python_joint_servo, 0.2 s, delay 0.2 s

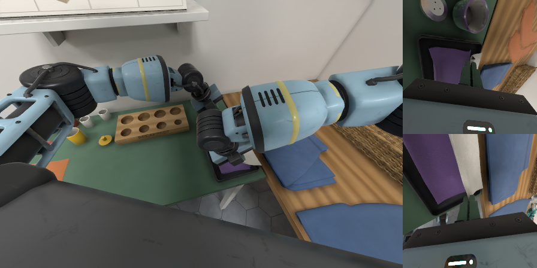R joints 129 5 -112 109 87 -97 74, 417 -67 91, 24 -47 -85, 39 -75 53, 2. L joints 114 26 -98 82 -86 50 -99, 619 38 91, 24 -47 -85, 39 -75 53, 2. Torso joints 414. Base. Head 12 52. Camera 183 16 493, 60 13 -79, 21 -98 0
right.servo_j([2.243, 0.086, -1.956, 1.903, 1.524, -1.695, 1.299])
right.gripper.move(0.002)
left.servo_j([1.993, 0.451, -1.704, 1.426, -1.494, 0.870, -1.722])
left.gripper.move(0.002)
torso.move(0.414)
base.move(0.000, 0.000, 0.000)
head.move(0.210, 0.909)

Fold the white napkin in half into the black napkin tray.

right.servo_j([2.180, 0.009, -1.977, 1.858, 1.494, -1.683, 1.349])
right.gripper.move(0.000)
left.servo_j([1.950, 0.514, -1.724, 1.484, -1.533, 0.825, -1.726])
left.gripper.move(0.001)
head.move(0.208, 0.909)
